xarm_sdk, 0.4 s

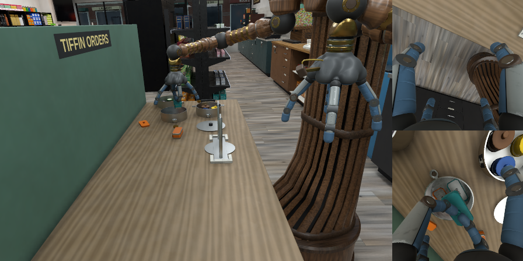R 646 -406 111, 1 0 -100, -14 99 0, 7, tips 0 -12 162, 128 0 170, 0 14 162, -131 0 168. L 377 537 278, 0 0 -100, 79 -61 0, 195, tips 0 110 179, 110 0 179, 0 -110 179, -110 0 179. Base. Camera 863 1109 537, -19 -91 -38, -97 23 -5
right.set_servo_cartesian([645.9, -406.1, 111.2, -180.0, 0.5, -171.9])
right.set_gripper_position(29)
right.move_thumb(0.0, -12.4, 161.9)
right.move_index(128.2, 0.3, 169.6)
right.move_middle(0.1, 13.9, 161.8)
right.move_ring(-130.8, 0.0, 167.6)
left.set_servo_cartesian([376.7, 537.5, 278.4, 180.0, 0.1, 52.6])
left.set_gripper_position(850)
left.move_thumb(0.0, 109.7, 178.8)
left.move_index(109.8, 0.0, 178.8)
left.move_middle(0.0, -109.8, 178.8)
left.move_ring(-109.8, 0.0, 178.8)
base.move(0.0, 0.0, 0.0)

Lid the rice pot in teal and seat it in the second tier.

right.set_servo_cartesian([638.1, -417.3, 110.5, -179.7, -0.1, -172.2])
right.set_gripper_position(0)
right.move_thumb(0.0, -5.5, 156.7)
right.move_index(127.9, 0.3, 170.3)
right.move_middle(0.0, 3.8, 154.5)
right.move_ring(-130.8, 0.0, 167.5)
left.set_servo_cartesian([377.2, 537.8, 278.1, 180.1, 0.1, 52.6])
